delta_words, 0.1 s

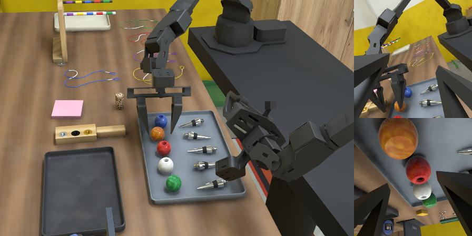R -2 634 838, 8 84 -54, 99 0 16, 52. L 158 497 764, -29 -1 96, 73 64 23, 52. Camera 694, 4 58 81, 100 -6 0

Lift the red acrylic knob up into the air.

R right 7 down 15 near 12 tipaway 0 L open 1
